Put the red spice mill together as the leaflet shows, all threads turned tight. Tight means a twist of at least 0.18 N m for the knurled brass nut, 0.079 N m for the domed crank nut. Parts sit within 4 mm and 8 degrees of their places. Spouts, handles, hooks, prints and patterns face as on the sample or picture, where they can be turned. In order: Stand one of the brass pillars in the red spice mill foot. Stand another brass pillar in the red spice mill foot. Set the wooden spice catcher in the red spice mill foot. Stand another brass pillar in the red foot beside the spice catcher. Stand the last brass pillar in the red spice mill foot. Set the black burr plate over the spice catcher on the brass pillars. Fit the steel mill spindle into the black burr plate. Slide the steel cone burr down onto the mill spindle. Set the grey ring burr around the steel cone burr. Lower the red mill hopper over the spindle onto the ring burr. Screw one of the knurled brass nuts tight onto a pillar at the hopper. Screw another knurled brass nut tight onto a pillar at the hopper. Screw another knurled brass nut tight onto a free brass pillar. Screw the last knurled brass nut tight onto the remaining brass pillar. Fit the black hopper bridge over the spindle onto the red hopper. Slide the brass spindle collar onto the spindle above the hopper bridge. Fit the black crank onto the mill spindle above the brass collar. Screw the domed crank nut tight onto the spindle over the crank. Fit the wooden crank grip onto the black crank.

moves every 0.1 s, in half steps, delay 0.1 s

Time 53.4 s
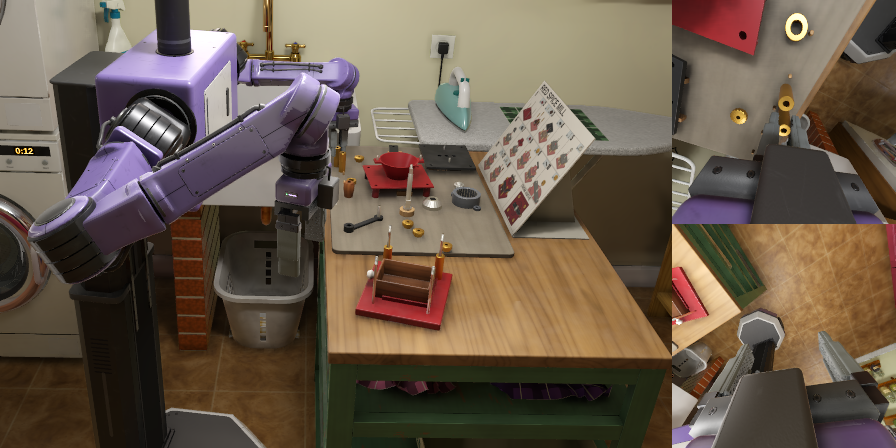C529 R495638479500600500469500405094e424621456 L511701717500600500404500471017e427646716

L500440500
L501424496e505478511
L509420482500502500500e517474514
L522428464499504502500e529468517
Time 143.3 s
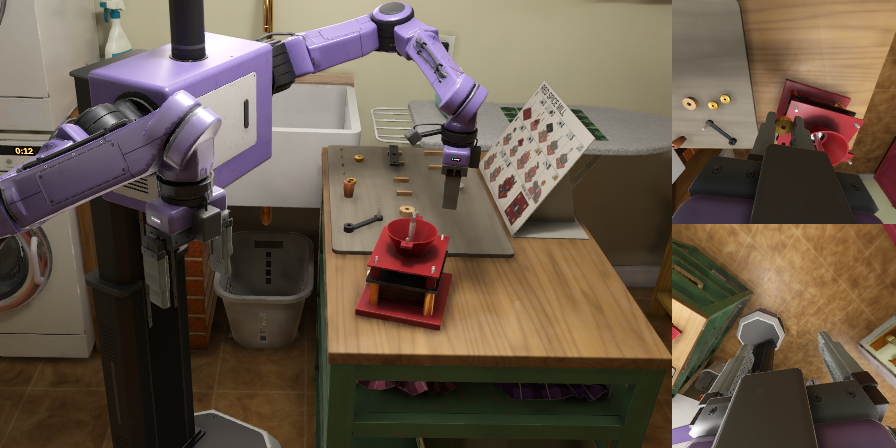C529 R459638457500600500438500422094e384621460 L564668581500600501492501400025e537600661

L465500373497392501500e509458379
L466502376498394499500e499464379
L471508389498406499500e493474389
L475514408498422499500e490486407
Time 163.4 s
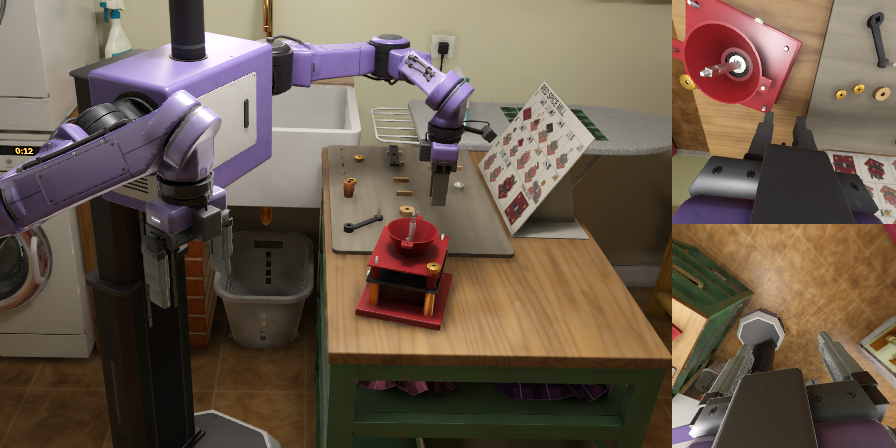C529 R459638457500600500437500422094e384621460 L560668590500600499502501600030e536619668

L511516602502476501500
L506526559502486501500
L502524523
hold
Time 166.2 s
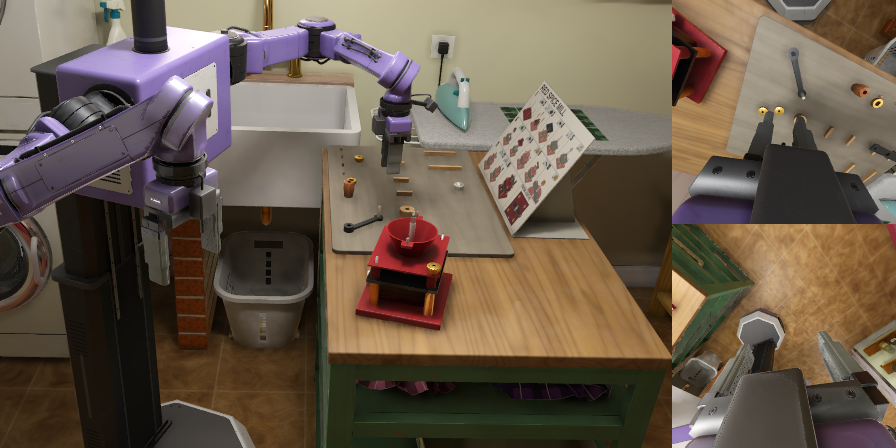C529 R455638470500600500447500415094e381621464 L539672632500600500476500597031e494619703

L504512544500478500500
L506522581500460500500
L503530613500446500500
L497534633500436500500
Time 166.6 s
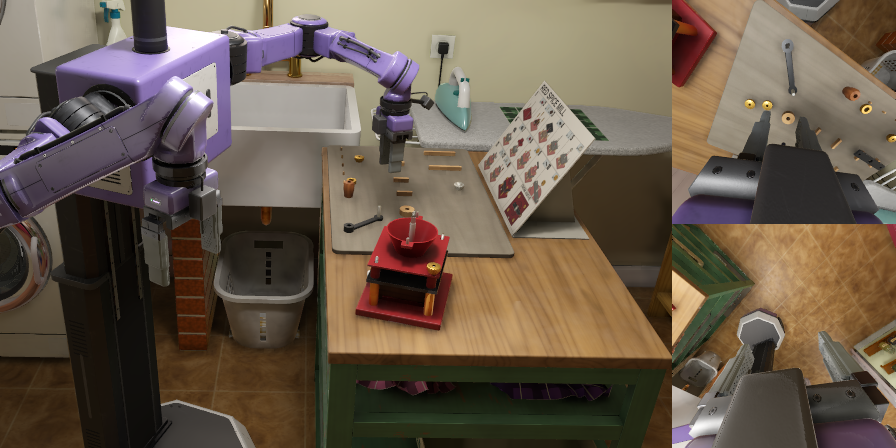C529 R455639470500600500447500415094e380621464 L539675642500600500459500591038e489619707

L491536639500434500500
L484536639500434500500
L478536637500434500500
L472534635503434499500
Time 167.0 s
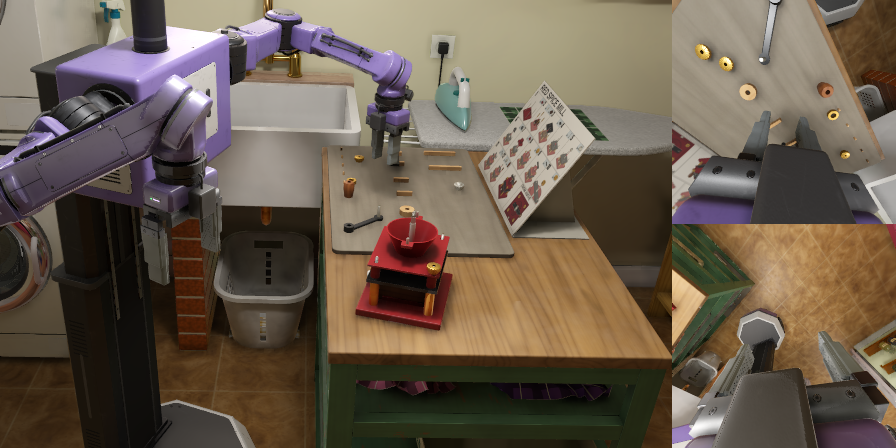C529 R455638470500600500447500415094e381621464 L538682667500600499425500566038e473618717

L469536636502434501500e415488520
L469536636502432501500e425484515
L471538637500432500500
L473536636501432498500
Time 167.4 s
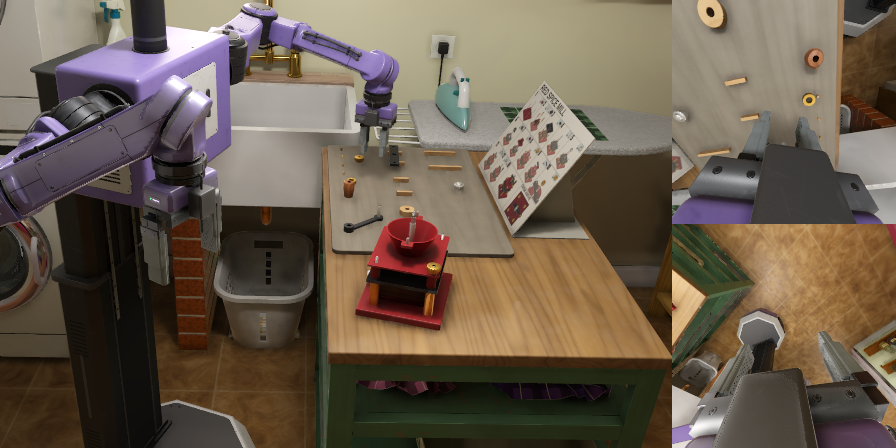C529 R455638470500600500447500415094e381621464 L532688693500600499404500529038e457617721

L476536636502432501500
L479536635502432501500
L482538628500438500500
L487542590501456498500
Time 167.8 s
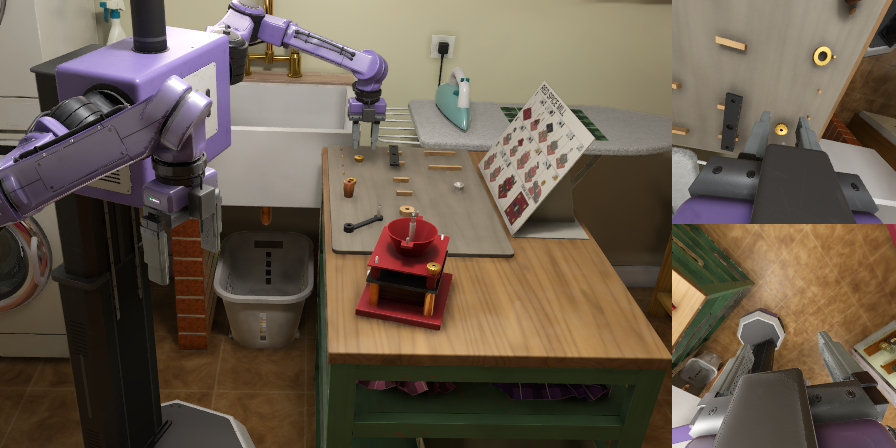C529 R455638470500600500447500415094e380621464 L528695718500600499401499486038e449615722

L495542547501476498500
L500532514
L501518503
hold
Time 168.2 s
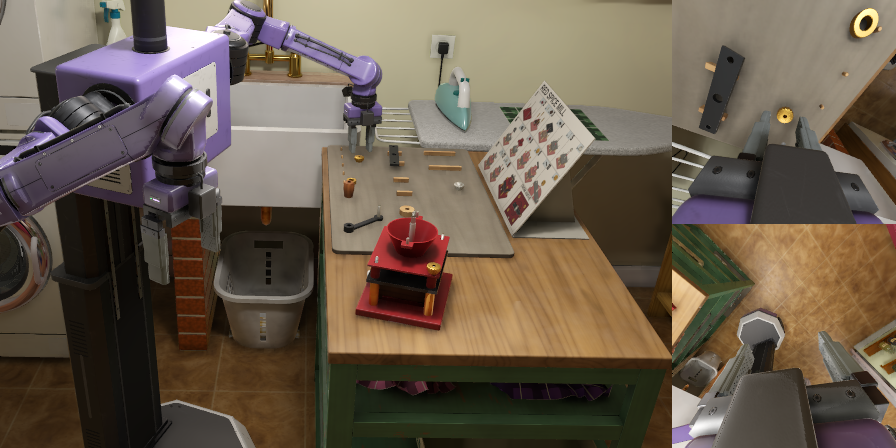C529 R455638470500600500447500415094e380621464 L527702727500600499404500470038e449616722

hold
hold
hold
hold
L498512499
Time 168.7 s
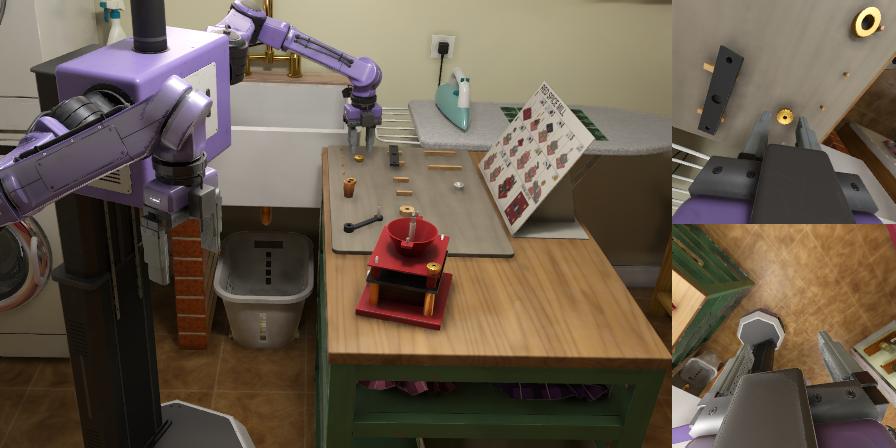C529 R455638470500600500447500415094e381621464 L527703727500600500404500471038e449616722

L496524499502500501500
L496532499
L497532501
L498522499
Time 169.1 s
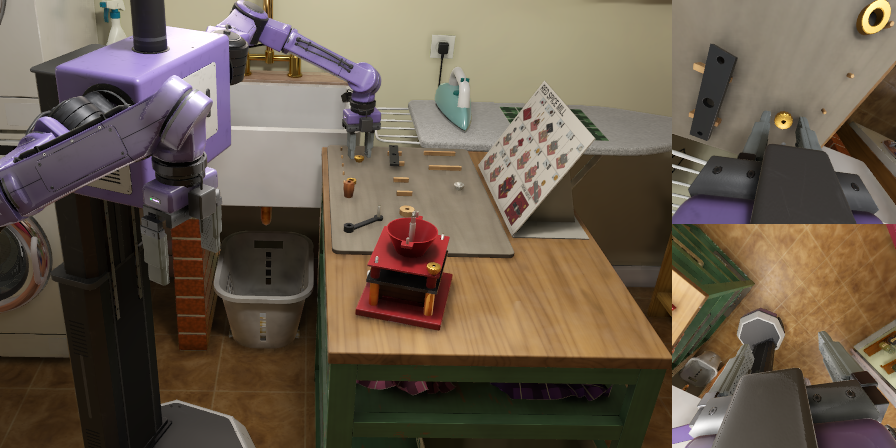C529 R455638470500600500447500415094e381621464 L526707727500600500404500471038e450616722

hold
hold
L500500500
hold
L500500500500500500462
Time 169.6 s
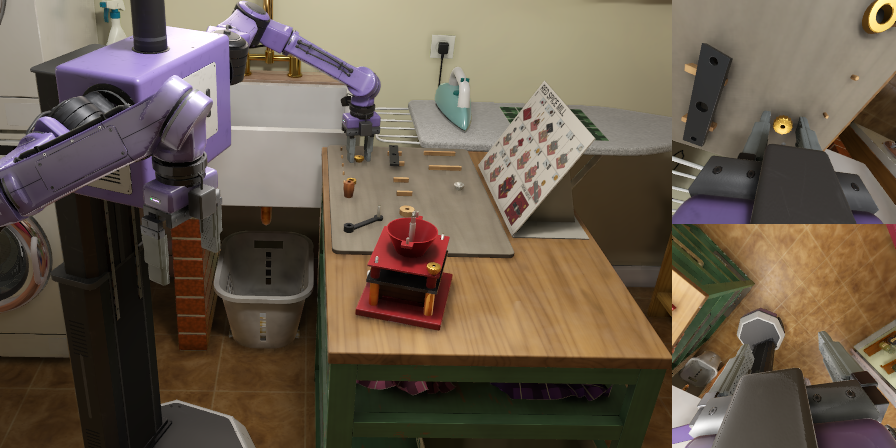C529 R455638470500600500447500415094e381621464 L526709727500600500404500471038e451617722

hold
hold
hold
L500496500
L500484500
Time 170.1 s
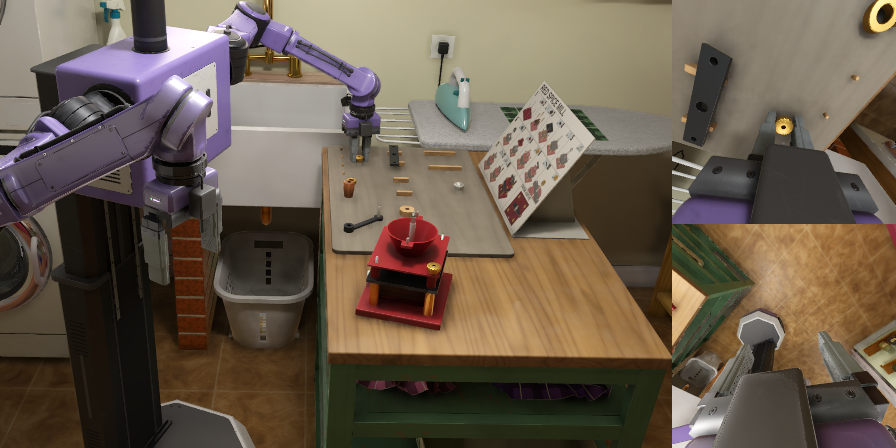C529 R455638470500600500447500415094e381621464 L526709727500600500404500471025e451617722

L501468496500498500500
L504454469500488500500
L508448438500474500500
L512454400499458502500
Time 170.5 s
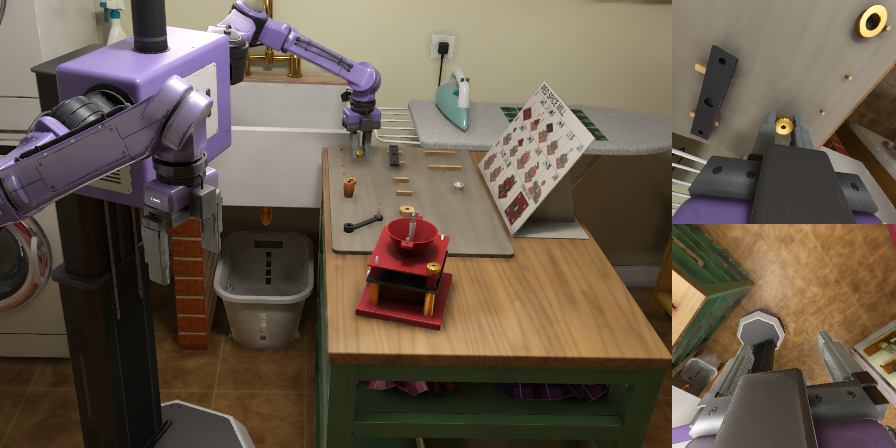C529 R455638470500600500447500415094e381621464 L526704725500600500405500468025e449616722

L515462373499448502500
L518468358499442502500
L522470356500440500500
L527470356498440499500
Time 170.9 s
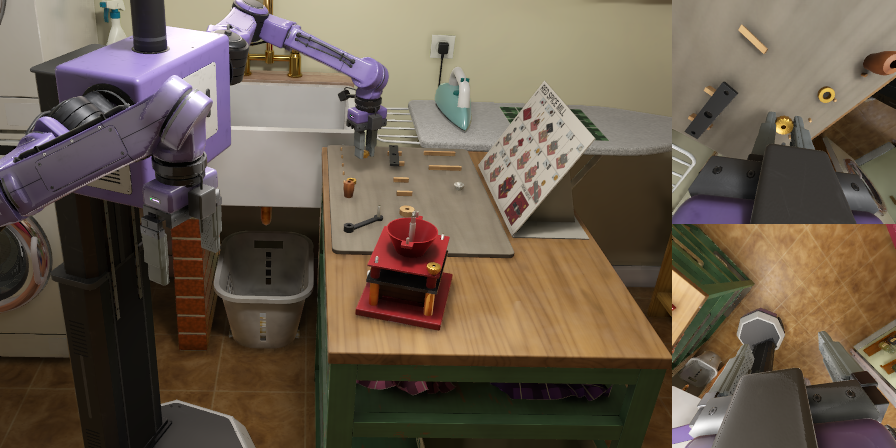C529 R455638470500600500447500415094e381621464 L529696704500600501419500442025e452614722

L529470356498440499500
L533470358498440499500
L533470358500440500500
L530470359499440502500
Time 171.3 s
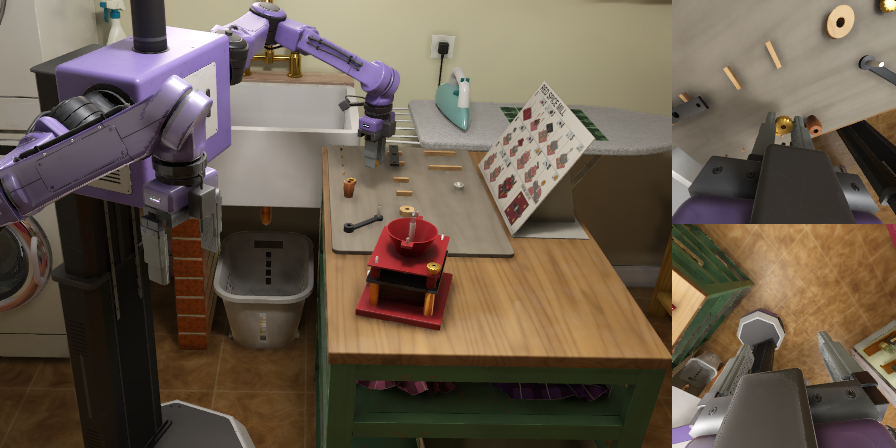C529 R455638470500600500447500415094e381621464 L534691678500600501446500416025e464616720

L521470358499440502500
L509470357498440499500
L501470356498440499500
L493470356498440499500e587518435
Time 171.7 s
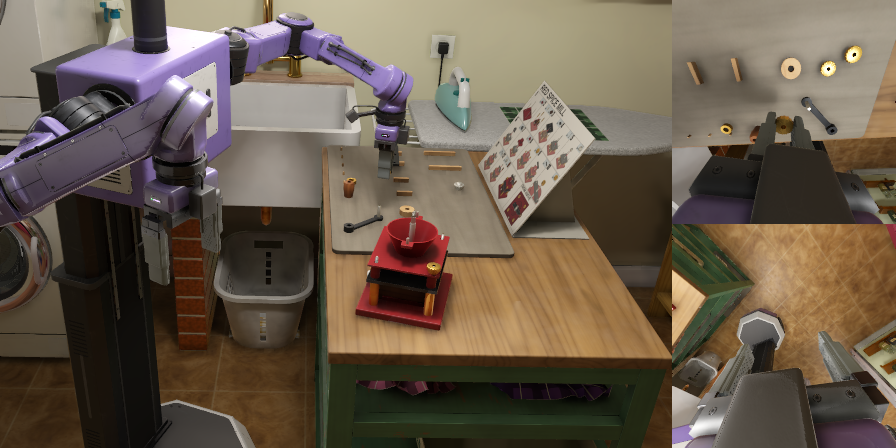C529 R455638470500600500447500415094e381621464 L538685652499600501481500402025e482620712

L491468356500440500500e589514425
L492470355500440500500
L496468355500440500500
L502470357498440499500
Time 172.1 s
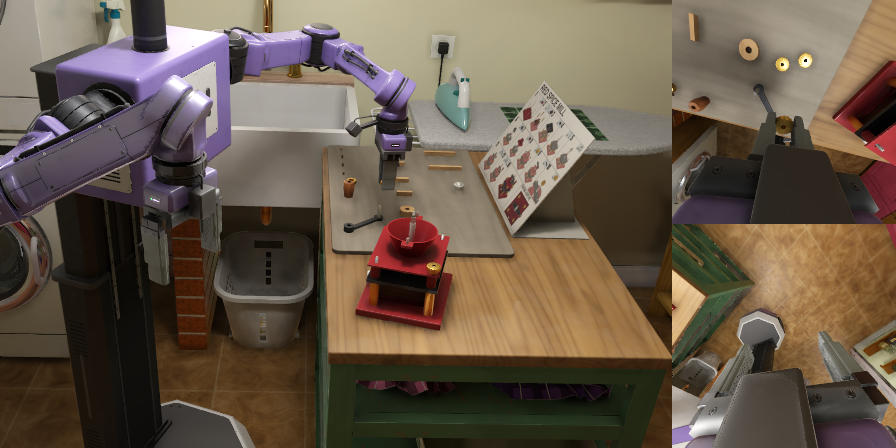C529 R455638470500600500447500415094e380621464 L537680625499600501519501402025e498622699

L506470359498440499500e569484390
L507472367498444499500e558482389
L510476381498450499500e546484396
L509486412498462499500
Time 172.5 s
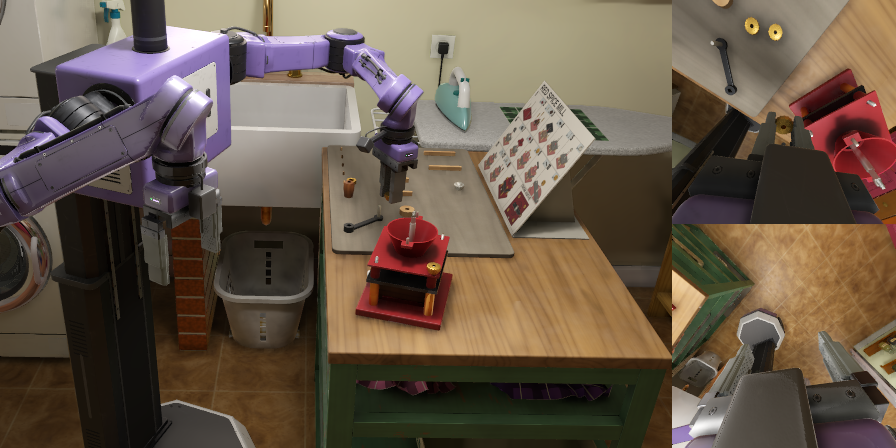C529 R455638470500600500447500415094e380621464 L538675599499600501553501415025e512619678

L506500441498474499500
L503510471498486499500
L502516489
L503512499
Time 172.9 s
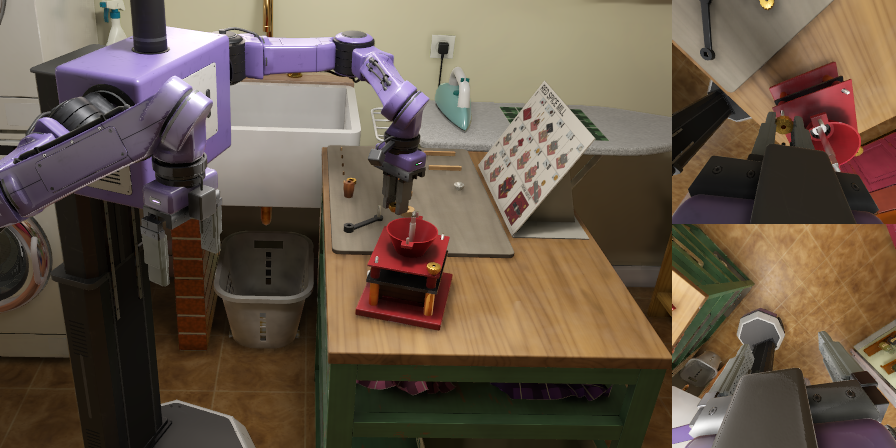C529 R455638470500600500447500415094e381621464 L538674585500600500568501427024e516617666

L501508503
L501504503
hold
hold
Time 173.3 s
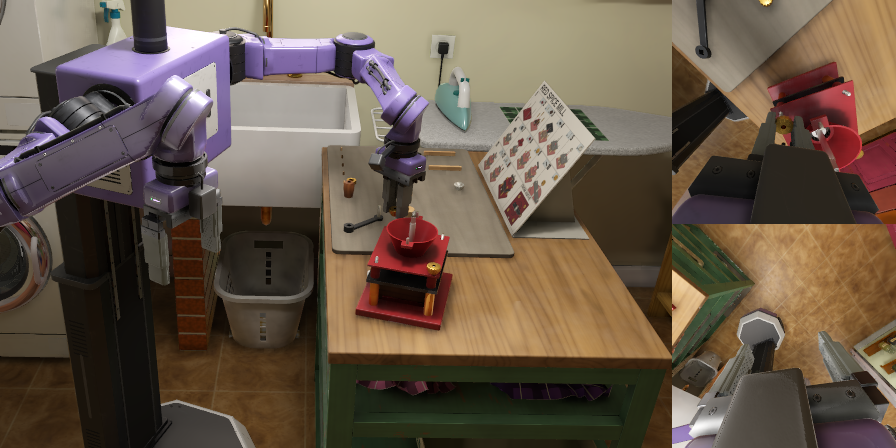C529 R455638470500600500447500415094e381621464 L539675585500600500569500427024e516618666

hold
L500500500
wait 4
L492510497
L486518496
L486524496
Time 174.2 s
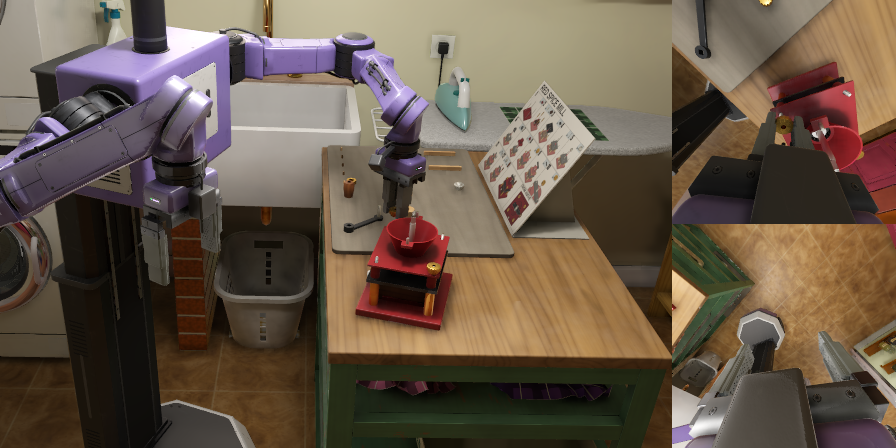C529 R455638470500600500447500415094e381621464 L539676585500600500569500427024e516618666

L492522497e501516496
L497522498
L500520500
L500518500
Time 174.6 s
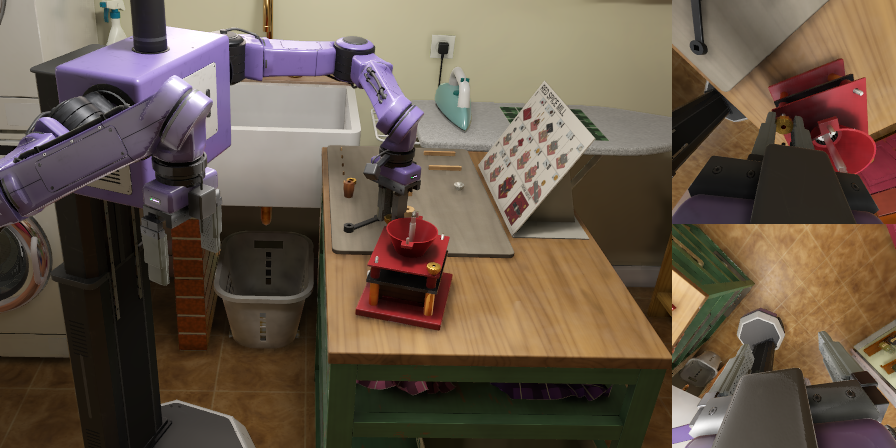C529 R455638470500600500447500415094e381621464 L537680584500600500569500427024e516621666

L500516500
hold
L500504500
hold
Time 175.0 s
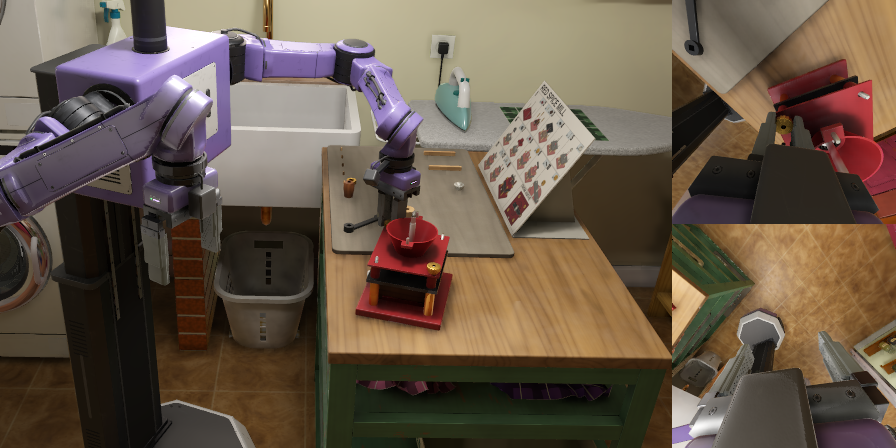C529 R455638470500600500447500415094e381621464 L537683585500600500569500427024e516622666

hold
L500504500499516502504
L500504500499536502500e499510502
L500504500500572500500e498520503
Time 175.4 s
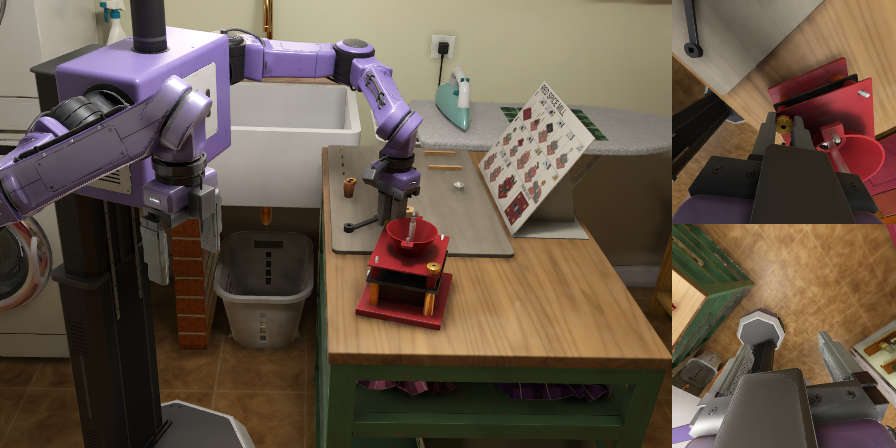C529 R455638470500600500447500415094e381621464 L537683585500600500565500424024e516622666

L500504500500604500500
L500504500500624500500e496532502
L500504500500632500500
L500502500500632500500e496532499
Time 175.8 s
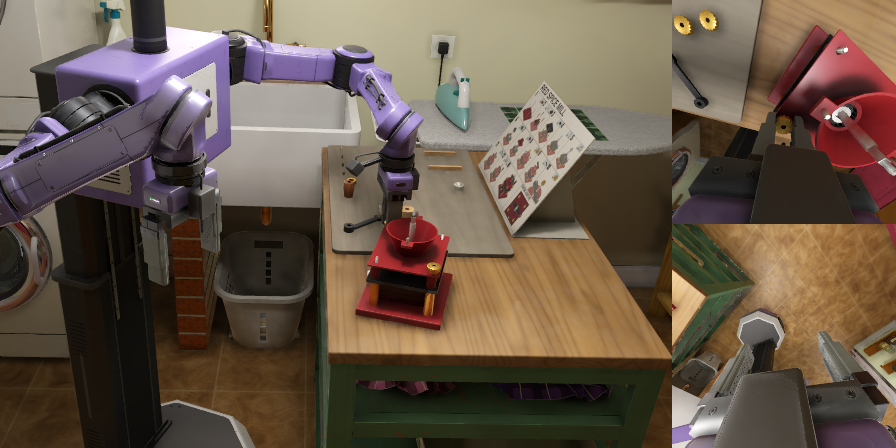C529 R455638470500600500447500415094e381621464 L537683585500600500506500400025e516625666

L500502500500632500500
L500502500500632500500e496528499
L500502500500632500500e495530497
L500502500500634500500
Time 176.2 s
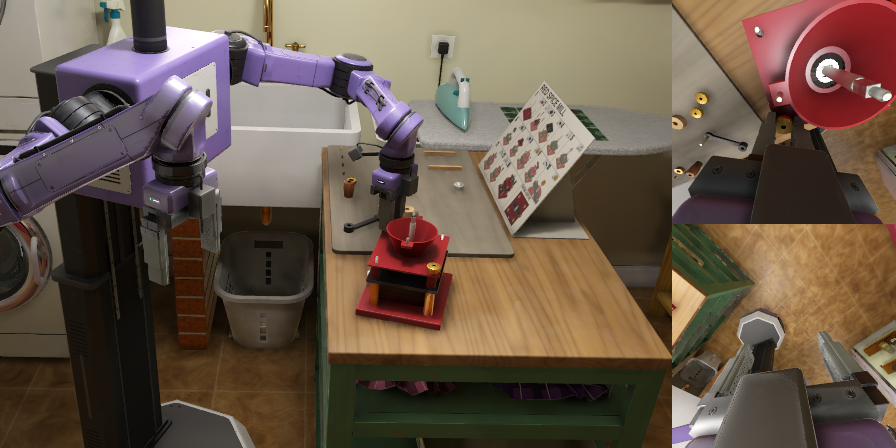C529 R455638470500600500447500415094e380621464 L537683585500600500430500429025e515630666

L500502500499634502500e494528498
L500502500500632500500e493530496
L500502500500630500500
L500502500500632500500e493532493
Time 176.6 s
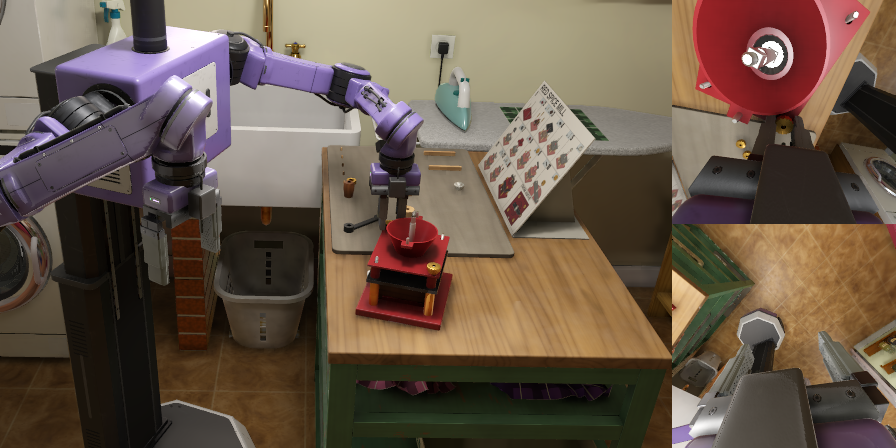C529 R455638470500600500447500415094e380621464 L537683585500600500400500504025e514635665

L500502500500632500500
L500502500500632500500e491534492
L500502500500624500500
L500500500499586502500
